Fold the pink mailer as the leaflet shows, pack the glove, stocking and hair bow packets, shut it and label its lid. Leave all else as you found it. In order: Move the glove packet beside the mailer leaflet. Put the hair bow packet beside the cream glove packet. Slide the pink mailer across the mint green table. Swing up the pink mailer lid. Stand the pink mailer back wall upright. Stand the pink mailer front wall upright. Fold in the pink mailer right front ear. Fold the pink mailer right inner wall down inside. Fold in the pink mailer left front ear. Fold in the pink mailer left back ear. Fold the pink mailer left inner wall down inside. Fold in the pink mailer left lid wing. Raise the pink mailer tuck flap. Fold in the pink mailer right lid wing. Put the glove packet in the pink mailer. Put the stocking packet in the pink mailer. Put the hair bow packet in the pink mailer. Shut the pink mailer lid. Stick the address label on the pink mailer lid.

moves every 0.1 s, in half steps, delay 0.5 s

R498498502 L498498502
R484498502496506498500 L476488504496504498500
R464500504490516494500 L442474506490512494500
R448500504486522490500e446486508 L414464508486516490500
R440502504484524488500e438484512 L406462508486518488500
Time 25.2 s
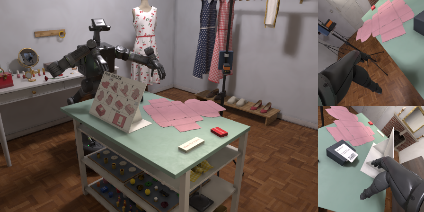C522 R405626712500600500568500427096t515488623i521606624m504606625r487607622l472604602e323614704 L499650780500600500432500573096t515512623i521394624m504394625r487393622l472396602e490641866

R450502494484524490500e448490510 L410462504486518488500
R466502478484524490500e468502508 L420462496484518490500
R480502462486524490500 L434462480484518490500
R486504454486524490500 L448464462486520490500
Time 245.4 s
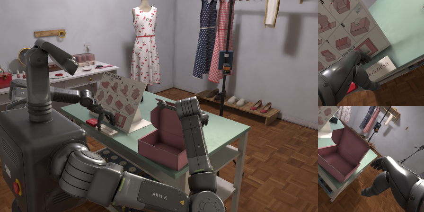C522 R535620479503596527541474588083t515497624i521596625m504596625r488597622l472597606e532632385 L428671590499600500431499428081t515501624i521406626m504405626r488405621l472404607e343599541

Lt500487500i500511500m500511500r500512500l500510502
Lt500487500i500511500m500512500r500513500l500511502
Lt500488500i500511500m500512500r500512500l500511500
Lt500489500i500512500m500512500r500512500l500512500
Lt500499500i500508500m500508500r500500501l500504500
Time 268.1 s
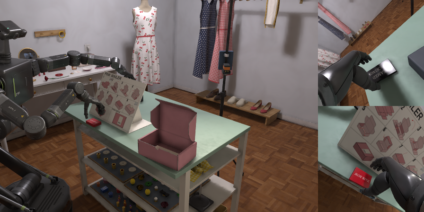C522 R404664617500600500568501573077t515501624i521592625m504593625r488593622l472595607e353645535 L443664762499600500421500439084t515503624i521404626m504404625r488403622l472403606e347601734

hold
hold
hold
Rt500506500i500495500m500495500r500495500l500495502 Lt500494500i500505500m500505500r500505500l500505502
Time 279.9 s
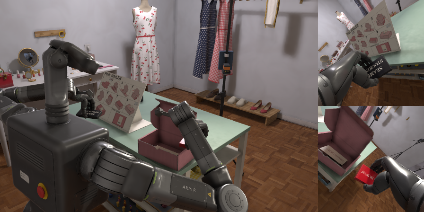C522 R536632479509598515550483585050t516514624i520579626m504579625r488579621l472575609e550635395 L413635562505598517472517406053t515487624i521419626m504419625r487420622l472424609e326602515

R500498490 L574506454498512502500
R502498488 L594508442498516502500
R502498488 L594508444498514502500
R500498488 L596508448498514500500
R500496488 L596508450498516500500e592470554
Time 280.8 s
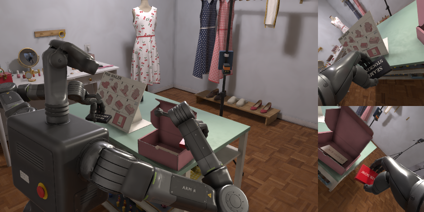C522 R536631477509598515550483585050t515514624i521579626m504579625r487579622l472575609e550635393 L430637552506599515464516408053t515487624i521419626m504419625r487420622l472424609e338598525

R500496488 L592506444498514500500e610486522
R498496488 L592506442498514500500e608488516
R498496488 L590508442496516500500e606492506
R496498488 L590508442498516500500e606498500
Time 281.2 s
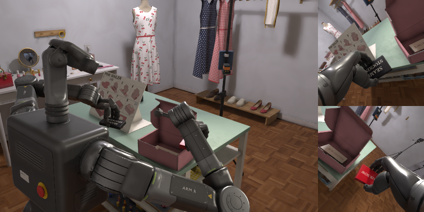C522 R536631475509598515550483585050t515514624i521579625m504579625r487579622l472575609e550634392 L449639541506599513454514413053t515487624i521419626m504419625r487420622l472424609e358593535

R498496490 L590510444498516500500e604502494
R500496492 L590508452498514500500e598504488
R500496496 L590506482496508502500e582502486
L592506516494500504500e572506484
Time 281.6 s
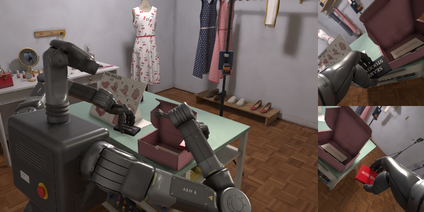C522 R536631473509599515550483585050t515514624i521579625m504579625r487579622l472575609e551634390 L468642529507599511445513418053t515487624i521419626m504419625r487420622l472424609e380590540

L592508538494496504500e568512482
Rt501514498r501499500 L588514542494496504500e566514480
L570534540492496504500
L548556534492498504500
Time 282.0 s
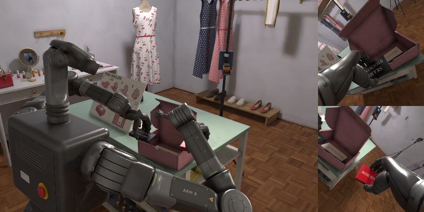C522 R536631471509598515550483585050t515514624i521579625m504579625r487579622l472575609e551634388 L487644518507599508436511424053t515487624i521419626m504419625r487420622l472424609e402590539

L522578522
L504586510498500500500
L496578504500500500500e506538498
L496560502
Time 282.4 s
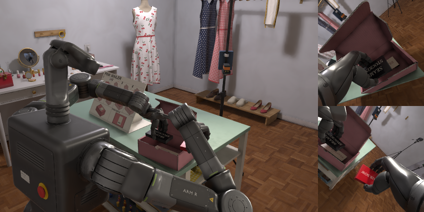C522 R536631471509599515550483585050t515514624i521579625m504579625r488579622l472575609e551634388 L506646523503600504436505423053t515487624i521419626m504419625r487420622l472424609e416591535

R498498498 L498532500
R498498498500502500500
hold
hold
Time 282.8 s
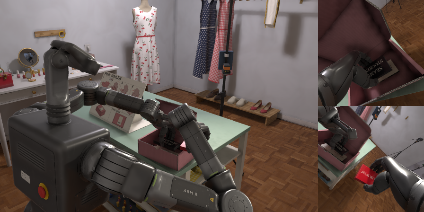C522 R536631471509599515550483585050t515514624i521579626m504579625r488580622l472575609e551634388 L513661527500600500437500423053t515487624i521419626m504419625r487420622l472424609e422601534

hold
hold
hold
R494498502 L494496502
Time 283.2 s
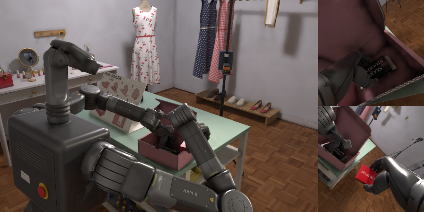C522 R536631471509599515551483584050t515514624i521579626m504579625r488580622l472575609e551634388 L513669527500600500437500423053t515487624i521419626m504419625r487420622l472424609e423604534

hold
hold
L496498500
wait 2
L498498500t500492499i500504500m500503500r500501500
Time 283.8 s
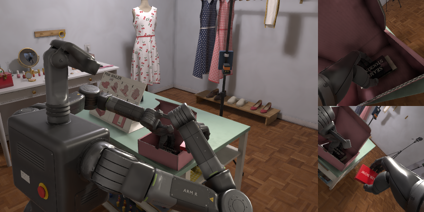C522 R536631471509599515551483584050t515514624i521579626m504579625r488580622l472575609e551634388 L512669528500600500437500423053t515487624i521419626m504419625r487420622l472424609e422604534

Lt500499500i500501500m500501500r500501500
Lt500501500i500499500m500499500r500499500l500499500
Lt500501500i500498500m500498500r500498500l500498500
Lt500501500i500498500m500498500r500497500l500497500
Lt500502500i500497500m500497500r500497500l500497500
Lt500505500i500495500m500495500r500494500l500492500
Li500496500m500496500l501493500
Lr500497500l501495500
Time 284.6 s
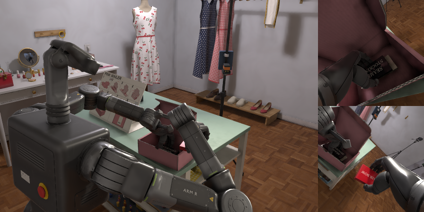C522 R536631471509599515551483584050t515514624i521579626m504579625r488580622l472575609e551634389 L512669528500600500437500423056t515489624i521418626m504418625r487419622l472423609e422604534

Lt500501500
Ll500498500
Ll500497499
hold
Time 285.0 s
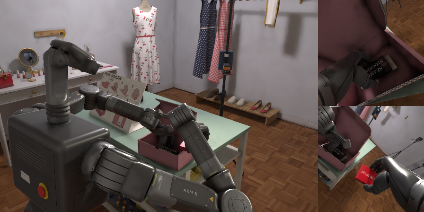C522 R536631471509599515551483584050t515514624i521579626m504579625r488580622l472575609e551634389 L512669528500600500437500423064t515493624i521414626m504414625r487414622l472416610e422604534

Rt502514498i499492499m500496500r499499500
hold
L498496500
L498468500
L498434500
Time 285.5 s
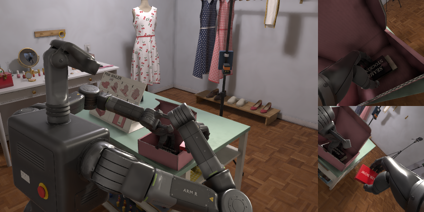C522 R536631471509599515551483584050t515514624i521579626m504579625r488580622l472575609e551634389 L512669528500600500437500423067t515494624i521413626m504413625r487412622l473411609e422604534

L494410496
Rt499513498 L488406492502500498500e488448502
L474420482506500496500e482454504
L456438474508500496500e470460508
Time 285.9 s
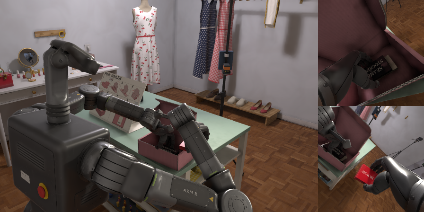C522 R536631471509599515551483584049t516514624i521579625m504579625r487579622l472575609e551634389 L512669528500600500437500423067t515494624i521413626m504413625r487412622l474414610e422604534

L436462468506502496500e456476514
L420478466506504494500e442484518
L412488464506504494500e438492518
L410490466506504496500e440492514
